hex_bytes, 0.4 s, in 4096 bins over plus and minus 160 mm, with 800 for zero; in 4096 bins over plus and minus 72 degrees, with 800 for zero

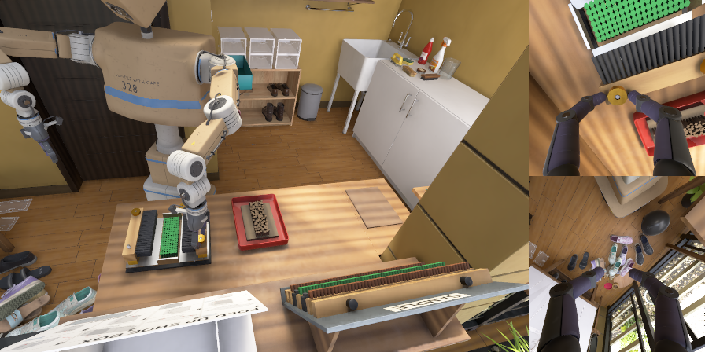R -745 704 801, 0 100 0, 75 0 -67, 36, tips 0 -27 146, 0 26 146. L -146 771 519, 0 100 0, 13 0 99, 32, tips 0 25 146, 0 -24 146. Base. Camera 1689, 6 68 73, 100 -8 0

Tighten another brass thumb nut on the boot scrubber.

800800800800800800B728008008008008008007FC7FF7FE8028023BEBE9800800800800800800800800800
